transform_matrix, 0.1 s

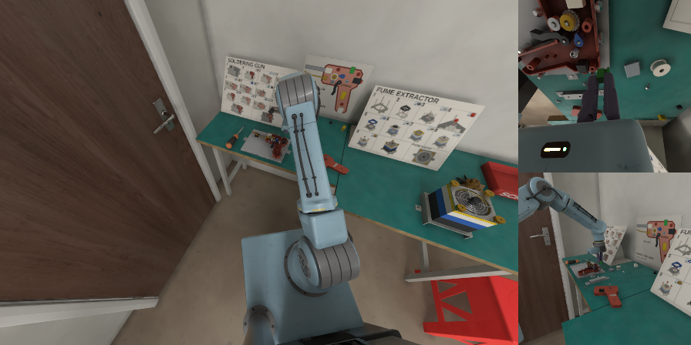R 683 -71 77, 0 -1 -100, 92 -38 0, 9. Head -9 55. Camera 11 174 688, 57 -9 -82, -15 -99 0
matrix: 0.385 0.923 0.002 0.683 0.923 -0.385 -0.005 -0.071 -0.004 0.004 -1.000 0.077; gripper: 0.009
head: -0.149 0.960

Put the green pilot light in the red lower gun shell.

matrix: 0.517 0.856 0.003 0.682 0.856 -0.517 0.003 -0.051 0.004 0.001 -1.000 0.064; gripper: 0.000
